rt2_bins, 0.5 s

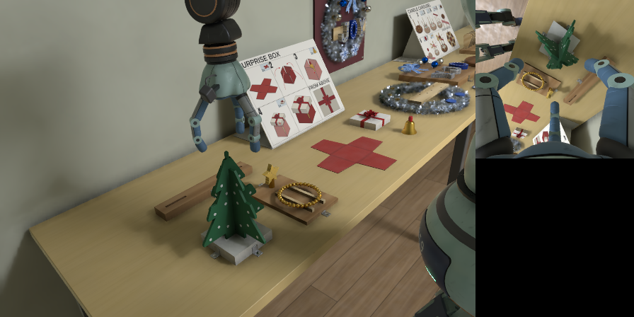R 427 -71 1020, -2 3 -100, 82 -58 -4, 102, tips 0 -60 147, 51 29 148, -50 29 148. Base. Camera 273 562 1309, 20 -87 -46, -98 -18 -10

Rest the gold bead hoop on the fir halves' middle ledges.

0 81 75 89 126 125 139 41 128 128 128 128 128 128 128 128 128 128 128 128
